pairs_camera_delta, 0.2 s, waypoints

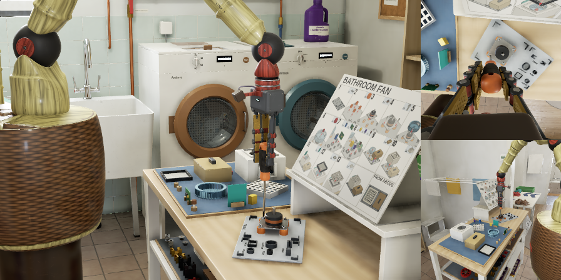R 144 42 1579, 0 97 24, 42 22 -88, 31. Base. Camera 616, 0 -97 -24

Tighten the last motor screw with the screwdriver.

position x=+0 y=-1 z=+1 rotation rx=+0.0 ry=-27.7 rz=-6.7 grip=-9
